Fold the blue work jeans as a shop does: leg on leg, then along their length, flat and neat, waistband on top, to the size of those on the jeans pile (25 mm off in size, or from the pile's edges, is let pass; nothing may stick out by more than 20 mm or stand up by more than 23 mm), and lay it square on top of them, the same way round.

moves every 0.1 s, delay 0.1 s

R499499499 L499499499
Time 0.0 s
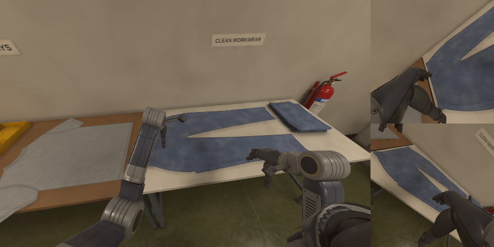C541 R571623320500600500481500598096t515488623i521606624m504606625r487607622l472604602e583630246 L472625367500600500519500402096t515512623i521394624m504394625r487393622l472396602e456616279 E489541

B501498500
B505494500
R500500499 L500500499 B511489500
B516483500
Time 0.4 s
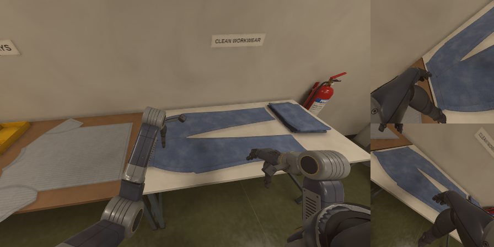C541 R571622321500600500481500598096t515488623i521606624m504606625r487607622l472604602e584630248 L473625368500600500519500402096t515512623i521394624m504394625r487393622l472396602e457616280 E489541

B521477500
B525471500
B529466501
B533463501
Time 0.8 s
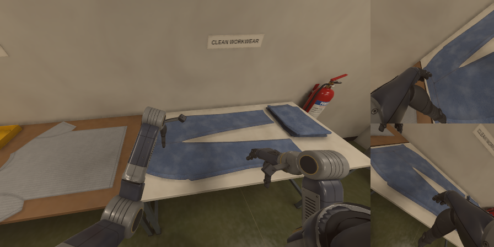C541 R571623321500600500481500598096t515488623i521606624m504606625r487607622l472604602e582630245 L473625368500600500519500402096t515512623i521394624m504394625r487393622l472396602e455616277 E489541

B537459500
B540455500
B542453501
B544451501
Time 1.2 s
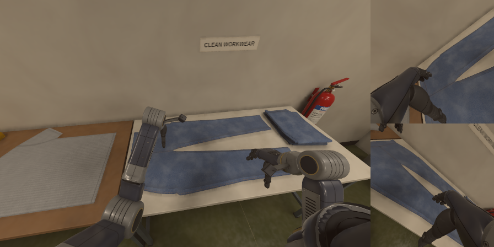C541 R571623320500600500481500598096t515488623i521606624m504606625r487607622l472604602e581630244 L473625368500600500519500402096t515512623i521394624m504394625r487393622l472396602e455616277 E489541

B546449500
B547448500
B547448500
B546448501
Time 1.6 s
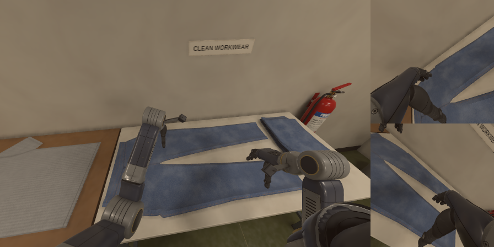C541 R571623320500600500481500598096t515488623i521606624m504606625r487607622l472604602e580630243 L472625367500600500519500402096t515512623i521394624m504394625r487393622l472396602e454616276 E489541

B545449501
B543451500
B541454500
B539457501
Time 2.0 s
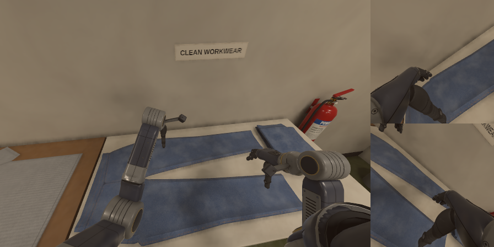C541 R571623320500600500481500598096t515488623i521606624m504606625r487607622l472604602e582630246 L472625367500600500519500402096t515512623i521394624m504394625r487393622l472396602e456616278 E489541

B536460501
B532464500
B528469500
B523474500
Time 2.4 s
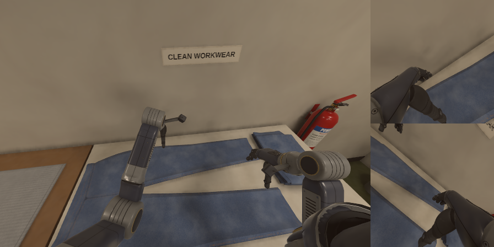C541 R571623320500600500481500598096t515488623i521606624m504606625r487607622l472604602e581630243 L472625367500600499519500402096t515512623i521394624m504394625r487393622l472396602e454616276 E489541

B519479500
B514484500
B509490500
hold
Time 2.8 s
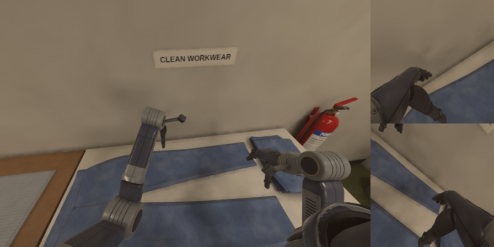C541 R570623319500600500481500598096t515488623i521606624m504606625r487607622l472604602e582630245 L472625367500600499519500402096t515512623i521394624m504394625r487393622l472396602e455616278 E489541

hold
hold
hold
hold
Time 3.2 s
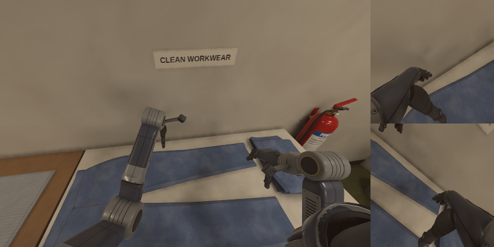C541 R571623320500600500481500598096t515488623i521606624m504606625r487607622l472604602e583630247 L472625367500600500519500402096t515512623i521394624m504394625r487393622l472396602e457616279 E489541

hold
hold
hold
hold
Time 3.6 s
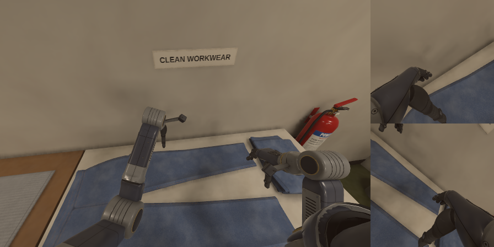C541 R571623320500600500481500598096t515488623i521606624m504606625r487607622l472604602e582630246 L472625367500600500519500402096t515512623i521394624m504394625r487393622l472396602e456616279 E489541

hold
hold
R500504499e501504501 L500504499e500504501
R499512499e501512501 L500511499e500511501
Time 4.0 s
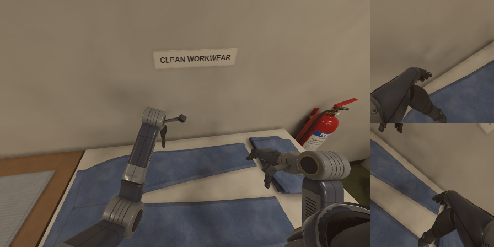C541 R571623320500600500481500598096t515488623i521606624m504606625r487607622l472604602e583630246 L473625367500600500519500402096t515512623i521394624m504394625r487393622l472396602e456616279 E489541

R499519499e500519500 L499519499e500519500
R499523499e496523499 L499524499e500522499
R499524499e494523498 L499525499e500522499
R499522498e497521499 L499521499e500520499
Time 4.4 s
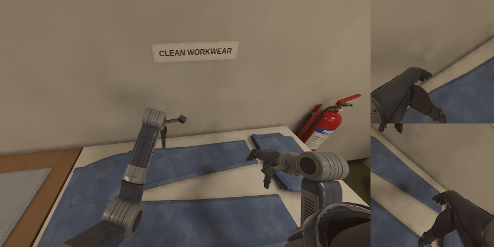C541 R571624320500600500481500598096t515488623i521606624m504606625r487607622l472604602e581630246 L473627367500600500519500402096t515512623i521394624m504394625r487393622l472396602e456615278 E489541

R500519498e500520500 L499518498e500519501
R500515499e506517503 L499514498e500518502
R499507499e510510504 L499507499e500512503
hold
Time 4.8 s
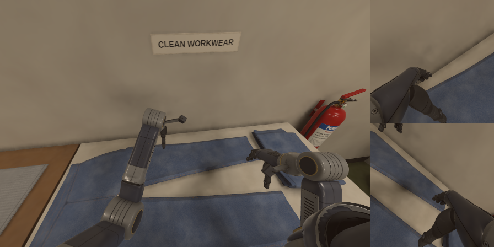C541 R571624320500600500481500598096t515488623i521606624m504606625r487607622l472604602e581630246 L473626367500600500519500402096t515512623i521394624m504394625r487393622l472396602e456615278 E489541

hold
L499500498
hold
E500501
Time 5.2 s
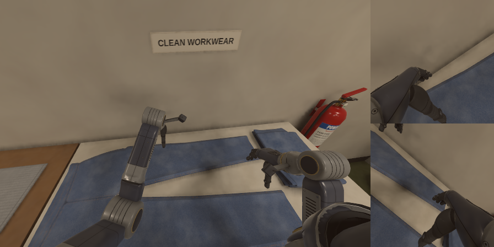C541 R571623320500600500481500598096t515488623i521606624m504606625r487607622l472604602e583630246 L472625367500600500519500402096t515512623i521394624m504394625r487393622l472396602e456616279 E489541

E506515
E518541
E530571
E537587
E535582
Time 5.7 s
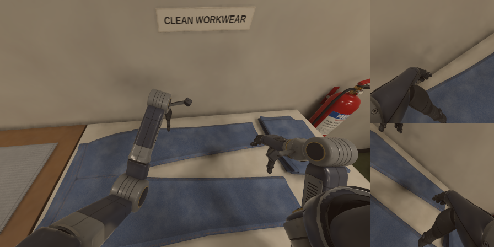C553 R578618316500600500489500599096t515488623i521606624m504606625r487607622l472604602e584626242 L484621372500600500511500401096t515512623i521394624m504394625r487393622l472396602e461611285 E494552

E524556
hold
hold
hold
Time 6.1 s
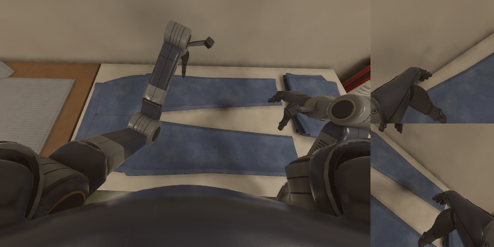C566 R587614312500600500499500600096t515488623i521606624m504606625r487607622l472604602e585621237 L499616377500600500501500400096t515512623i521394624m504394625r487393622l472396602e467607293 E500565

hold
hold
hold
R500499502t500503501i500497501m500497500r500497500l500498501 L495499499t500497501i500503501m500503500r500503500l500502501
R501499507t500511501i500489501m500488500r500488500l500491504 L490499499t500489501i500511501m500512500r500512500l500509504
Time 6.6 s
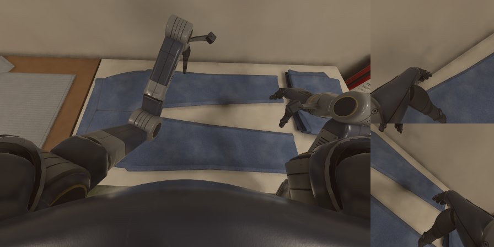C567 R587613312500600500500500600096t515488623i521606624m504606625r487607622l472604602e585621237 L500616377500600500500500400096t515512623i521394624m504394625r487393622l472396602e467606293 E500566

R503500512t500512501i500489501m500488500r500488500 L484500499t500488501i500511501m500512500r500512500
R505500517t500512500i500488500m500488500r500489500 L478500500t500487500i500512500m500512500r500512500
R507500524t500511500i500490500m500489500r500489500l501494503 L470500501500501500500t500489500i500510500m500511500r500511500l501506503
R508500529500501500500t500509501i500495500m500497500r500494500l501494503 L464501501t500491501i500505501m500503500r500507500l501506503
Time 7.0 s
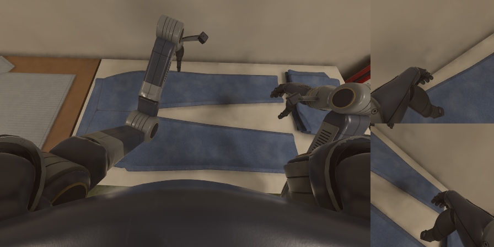C567 R590614319500600499500501600076t515502624i521592625m504593625r488593622l472596606e590619240 L492616377500600500500500400075t515498624i521408625m504407625r488407622l472404606e464608293 E500566

R509501532t500504500m500498500r500498500l501493503 L459502501t500496500i500502500m500502500r500502500l501507503
R509501534t500507500i500498500m500498500r500498500 L457502501t500493500i500502500m500501500r500502500
R509502534501501500500t501519498i500491500m500494499e515488519 L457502502500501500500t501481498i500510499m500506499
R509503533t500502500i500498500m500499500e513488518 L458502502t500501500i500499500m500501500
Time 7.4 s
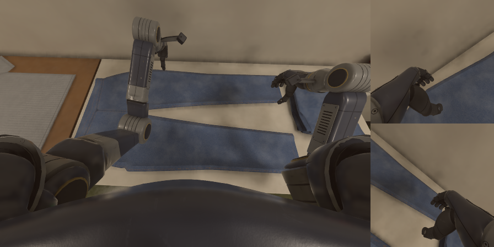C567 R594614334499600499501501600062t515510625i521587626m504588625r488588622l473589609e598613248 L474617378500600500499500400062t515490625i521413626m504412625r488413622l473411609e458610291 E500566

R509503531501501499500t500495500m500499500e510489519 L459503502i500499500m500502500
R508503530e508490519 L460504503
R508504530e506490519 L461504504500501500500m500501500
R507505529501501500500e505491518 L462505504
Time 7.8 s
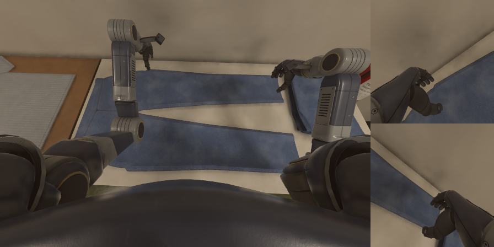C567 R598616348500600499502501600061t515510625i521586626m504586625r488586622l473588610e603608257 L456618380500600500498500400062t515491625i521414626m504414625r488414622l473412610e451612291 E500566

R507506527 L463505504
R507506526 L463505504501501500500
R506506525501501499500 L464506504
R505506524 L465507504
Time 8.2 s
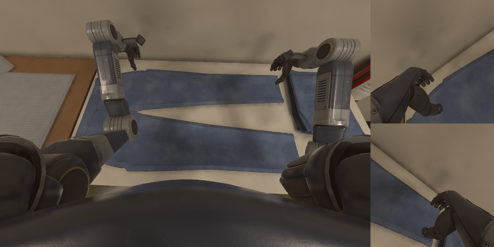C567 R602619362500600499503501600062t515509625i521586626m504586625r488586622l473588610e605603267 L438621382500600500497500400062t515492625i521414626m504414625r488414622l473412610e444611291 E500566

R504507523501501500500 L466507504
R504508523 L467508504500501500500
R504512522 L468510505
R504515521 L468512505
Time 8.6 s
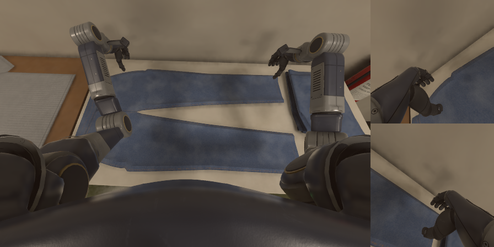C567 R604624373500600500504500600062t515509625i521586626m504586625r488586622l473588610e604600274 L424625384500600500495500400062t515492625i521414626m504414625r488414622l473412610e439609293 E500566

R503520519 L469517505
R503524518e495496512 L471522506
R503526516 L474525507
R502525513 L478525506
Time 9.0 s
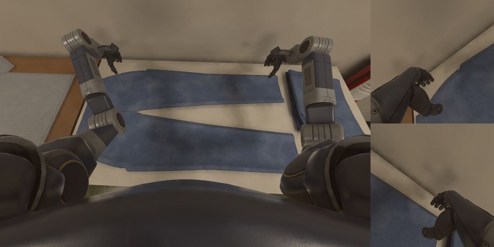C567 R606633381500600500504500600062t515509625i521586626m504586625r488586622l473588610e602599278 L412634387500600500496500400062t515492625i521414626m504414625r488414622l473412610e435608293 E500566

R501522510 L482521505
R501517507 L486516504
R501512504 L490511502
R500507502 L494507500
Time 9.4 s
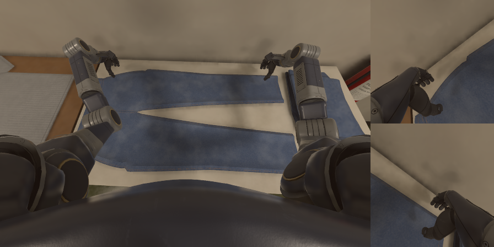C567 R606642385500600500504500600062t515509625i521586626m504586625r488586622l473588610e600599282 L405643390500600500496500400062t515492625i521414626m504414625r488414622l473412610e432606294 E500566

R500503501 L497502500
L499500499
hold
hold
hold
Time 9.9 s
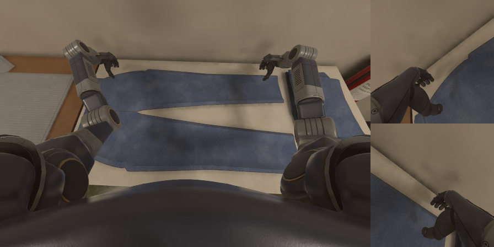C567 R606644386500600500504500600062t515509625i521586626m504586625r488586622l473588610e599599283 L404644390500600500496500400062t515492625i521414626m504414625r488414622l473412610e431605294 E500566

hold
R499499498
R499498497 L500498498
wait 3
L500500499
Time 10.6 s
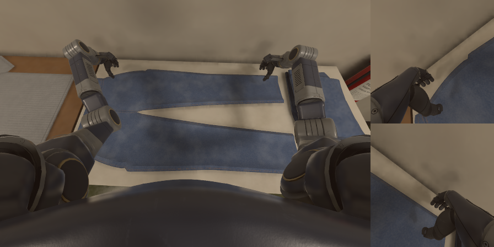C567 R606644386500600500504500600062t515509625i521586626m504586625r488586622l473588610e599599282 L404644390500600500496500400062t515492625i521414626m504414625r488414622l473412610e431605294 E500566

R500501501 L500502499
R500503502 L500504500
R500504502 L500505500
R500504501 L500504500
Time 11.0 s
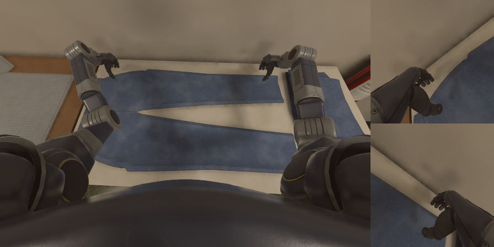C567 R606645387500600500504500600062t515509625i521586626m504586625r488586622l473588610e599599283 L404645390500600500496500400062t515492625i521414626m504414625r488414622l473412610e431606294 E500566

R499504501 L500504500
R499504502 L500505500
R499504501 L500504500
R500504501 L500504499
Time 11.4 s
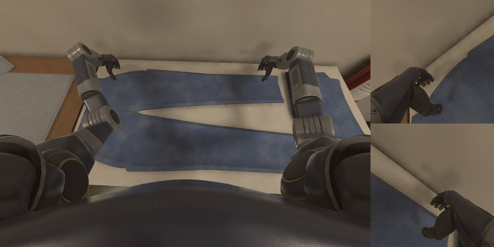C567 R606647388500600500504500600062t515509625i521586626m504586625r488586622l473588610e598598284 L404648391500600500496500400062t515492625i521414626m504414625r488414622l473412610e431605294 E500566

R500505500500501500500 L500505499
R500504500 L500505499
R499505500 L499504499
R499505499 L499505499
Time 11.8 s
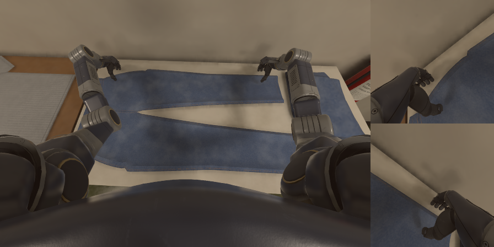C567 R606650388500600500505500600062t515509625i521586626m504586625r488586622l473588610e597599285 L404650391500600500496500400062t515492625i521414626m504414625r488414622l473412610e431606294 E500566

R500504499 L500505499
R500504499 L500505499
R500504499 L500505499
R500505499 L500504499
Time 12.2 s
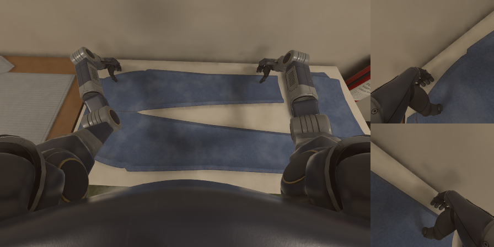C567 R607652388500600500505500600062t515509625i521586626m504586625r488586622l473588610e596599285 L404653391500600500496500400062t515492625i521414626m504414625r488414622l473412610e431606294 E500566

R500505499 L500504498
R499505498 L500505498
R499504498 L500505499
R500499499 L500499499
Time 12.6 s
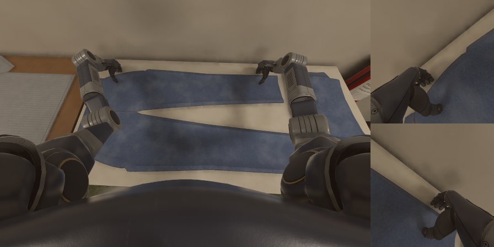C567 R606654388500600500505500600062t515509625i521586626m504586625r488586622l473588610e596599285 L404654391500600500496500400063t515492625i521414626m504414625r488414622l473412610e431606294 E500566

Rt500499500
hold
hold
hold
